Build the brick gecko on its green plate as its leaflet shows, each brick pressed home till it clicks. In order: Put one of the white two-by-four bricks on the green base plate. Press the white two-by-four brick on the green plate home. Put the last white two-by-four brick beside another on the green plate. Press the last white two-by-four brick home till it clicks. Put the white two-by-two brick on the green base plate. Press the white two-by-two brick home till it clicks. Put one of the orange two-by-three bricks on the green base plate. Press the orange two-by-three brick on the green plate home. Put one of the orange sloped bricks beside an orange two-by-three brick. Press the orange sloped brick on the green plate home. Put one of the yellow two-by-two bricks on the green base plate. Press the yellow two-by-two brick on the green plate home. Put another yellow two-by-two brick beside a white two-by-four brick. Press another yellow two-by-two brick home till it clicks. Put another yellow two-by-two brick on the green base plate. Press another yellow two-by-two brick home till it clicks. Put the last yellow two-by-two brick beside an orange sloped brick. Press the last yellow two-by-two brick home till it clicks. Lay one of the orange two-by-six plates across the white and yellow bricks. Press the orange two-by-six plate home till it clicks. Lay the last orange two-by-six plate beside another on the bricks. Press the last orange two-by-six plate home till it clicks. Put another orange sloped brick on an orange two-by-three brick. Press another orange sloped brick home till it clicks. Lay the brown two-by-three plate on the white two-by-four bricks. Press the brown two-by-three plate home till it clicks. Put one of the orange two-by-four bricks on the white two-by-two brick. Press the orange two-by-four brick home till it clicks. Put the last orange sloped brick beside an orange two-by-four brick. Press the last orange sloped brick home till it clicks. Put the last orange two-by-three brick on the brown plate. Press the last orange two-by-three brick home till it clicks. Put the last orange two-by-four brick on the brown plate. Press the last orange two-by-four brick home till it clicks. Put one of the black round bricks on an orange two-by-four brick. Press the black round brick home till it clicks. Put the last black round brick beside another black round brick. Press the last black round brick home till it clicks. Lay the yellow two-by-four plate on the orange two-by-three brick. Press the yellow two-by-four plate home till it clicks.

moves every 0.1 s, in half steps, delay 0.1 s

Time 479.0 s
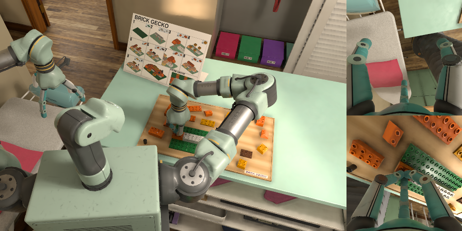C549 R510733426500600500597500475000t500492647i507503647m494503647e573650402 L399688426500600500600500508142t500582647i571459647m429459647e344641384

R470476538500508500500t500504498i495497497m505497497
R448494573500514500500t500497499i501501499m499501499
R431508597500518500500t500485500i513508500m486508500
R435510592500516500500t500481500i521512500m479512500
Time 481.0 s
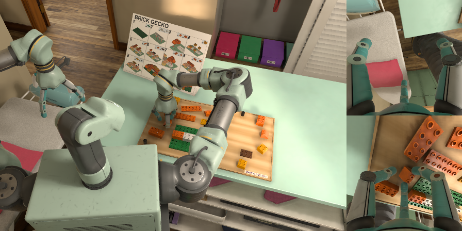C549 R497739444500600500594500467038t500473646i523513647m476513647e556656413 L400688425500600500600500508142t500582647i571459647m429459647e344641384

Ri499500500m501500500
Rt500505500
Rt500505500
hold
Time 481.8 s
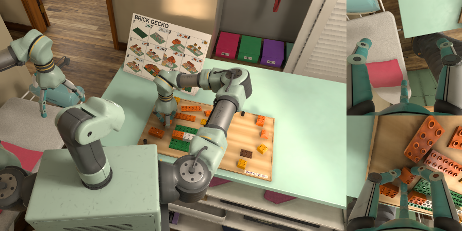C549 R497740444500600500594500467029t500485646i522512647m477513647e556656413 L399688425500600500600500508142t500582647i571459647m429459647e343641384

Rt500505500
hold
Rt500505500
Rt500505500
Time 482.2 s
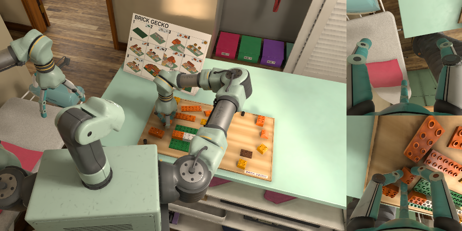C549 R497740444500600500594500467026t500489647i522513647m477513647e556656413 L399688425500600500600500508142t500582647i571459647m429459647e343641384

Rt500505500
R501496497500498500500t500501499i496498499m504499499
R503478491500490500500t500503498i492495497m508496497
R507456483499476503500t500505496i488493495m512493495
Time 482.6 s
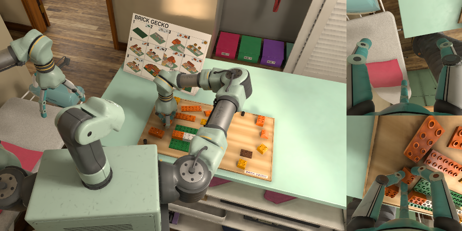C549 R497739444500600500595500468023t500494646i522513647m477513647e556656413 L399688425500600500600500508142t500582647i571459647m429459647e343641384

R513438462501442504500t500506496i487494494m512493495
R519434440499408506500m512495495
R524450422500380507500t500503498
R530470413503364508500m513497495
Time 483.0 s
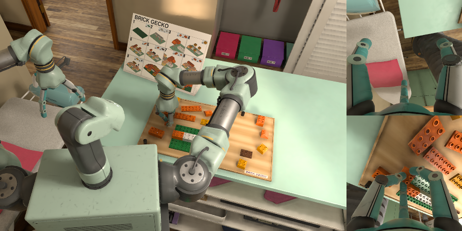C549 R499731438498600500600502499017t500497644i521510646m478510646e562649409 L400688425500600500600500508142t500582647i571459647m429459647e343641384

R531488408504356509500t500502499
R531498408504354509500
R529506412507360510500i488497495e544488462
R526510418507372510500
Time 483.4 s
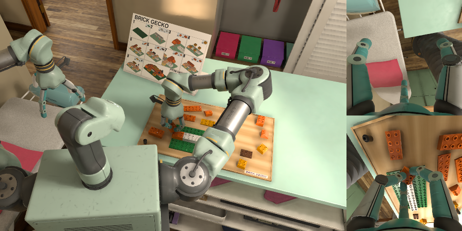C549 R504729424494600499573505568017t500497644i521509646m478510646e571646402 L400688425500600500600500508142t500582647i571459647m429459647e344641384

R520508437506402508500i487497495m513497495
R512504458503436505500
R506500477501466502500
Ri487498495m514497495
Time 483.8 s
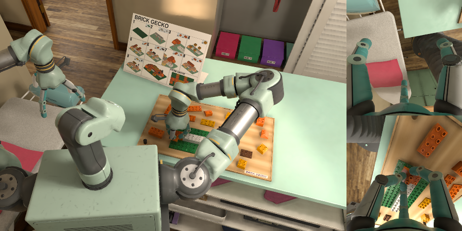C549 R507731415491600498530504595017t500497644i521509646m478511646e575645399 L400688425500600500600500508142t500582647i571459647m429459647e344641384

R501498494
Rt500501500
hold
hold
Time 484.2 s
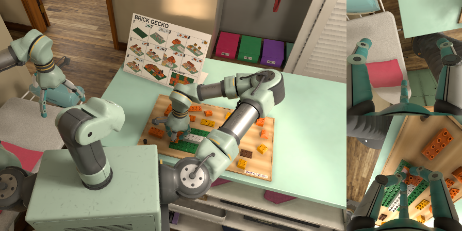C549 R507731415491600498526505596017t500497644i521510646m478511646e575645399 L400688425500600500600500508142t500582647i571459647m429459647e344641384

R500500500500502500500m514498495
R499504503501504497500
R499520506
R498532504501504497500
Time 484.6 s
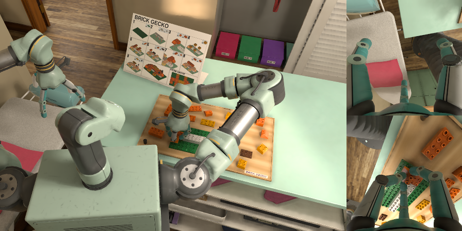C549 R507731415491600498527505596018t500497644i521510646m478511646e575645399 L400688425500600500600500508142t500582647i571459647m429459647e344641384

R497534502
R498526501
R500516500
Ri486498495
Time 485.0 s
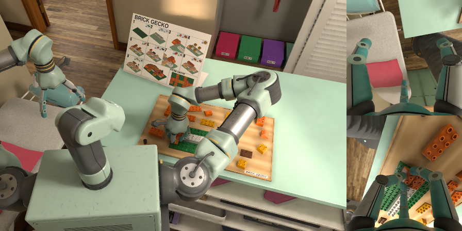C549 R507736416492600498528504596018t500497644i521510646m478511646e574648401 L400688425500600500600500508142t500582647i571459647m429459647e344641384

R498504501t499500500
R495502506
R493502507495500496500
R494502509488500494500i486498495
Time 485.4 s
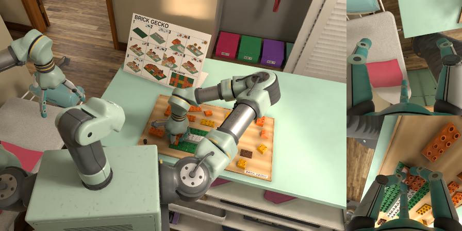C549 R507737416492600498529504596018t500497644i521510646m478511646e573649401 L400688425500600500600500508142t500582647i571459647m429459647e344641384

R495502506484500491500
R498502504482500491500i490498496m511498496
R497500500i496500499m504499499
R498500497492500496500t500499500i501500500m499500500
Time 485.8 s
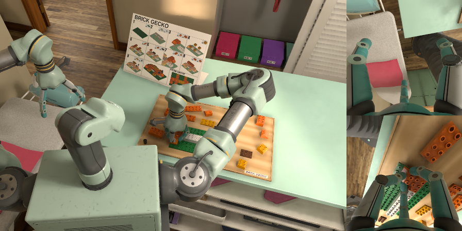C549 R506737417497599490529511595018t500496644i521510646m478511646e569648405 L400688425500600500600500508142t500582647i571459647m429459647e344641384

Rt500498500i502501500m498501500
Rt500496500i503502500m498502500
R499498496t500495500i504503500m497503500
R499496496t500478502i510507500m490507500
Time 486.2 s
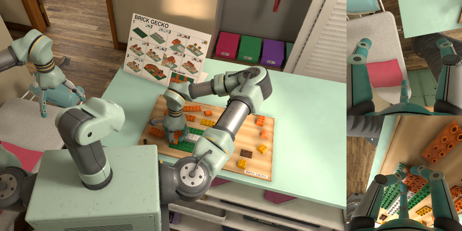C549 R506737417498599488529512595022t500495644i523511646m476512646e568648405 L400688425500600500600500508142t500582647i571459647m429459647e344641384

R499490496t500478502i507505500m492506500
R499482496t500482502i503503500m496503500
R503472501510500498500i497500500m500501500
R505466504519500496500t500504500m504498500
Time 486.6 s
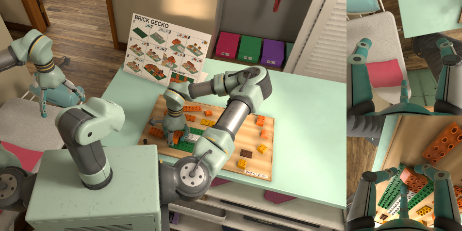C549 R506736416498599488529512595049t500472646i530516646m468518647e568647405 L400688425500600500600500508142t500582647i571459647m429459647e344641384

R506470505522500497500t500504500i496498500m504498500
R505478504519500499500t500504500i496498500m504498500
R504488502512500499500t500504500i496498500m504498500
Rt500504500i496498500m504498500
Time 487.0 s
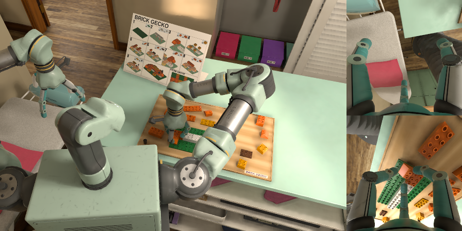C549 R507732418499600497529503596042t500476646i526515646m472516647e569644404 L400688425500600500600500508142t500582647i571459647m429459647e344641384

Rt500504500i496498500m504498500
Rt500504500i496498500m504498500
Rt500504500i496498500m504498500
Rt500504500i496498500m504498500
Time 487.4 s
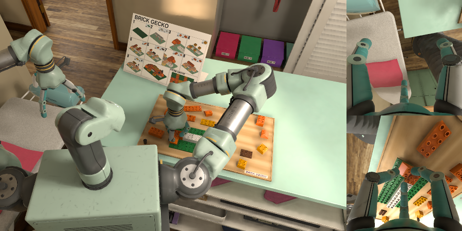C549 R507732418500600500529500596031t500481646i521512646m477513647e569643403 L400688425500600500600500508142t500582647i571459647m429459647e344641384

Rt500504500i496498500m504498500
Rt500504500i496498500m504498500
Rt500504500i496497500m504498500
Rt500504500i496497500m504497500
